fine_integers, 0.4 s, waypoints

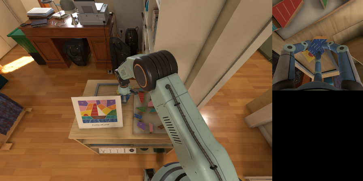R 528 282 79, 3 0 -100, -51 86 -2, 31, tips 0 -29 147, 17 12 145, -17 12 145. Base. Camera 43 209 798, 60 -1 -80, -1 -100 0
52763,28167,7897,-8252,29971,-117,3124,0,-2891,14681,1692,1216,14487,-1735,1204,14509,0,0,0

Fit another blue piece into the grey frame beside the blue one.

53272,34449,7845,-17280,25780,-260,1640,0,-2098,14444,1347,747,14299,-1507,727,14372,-15,-3,0
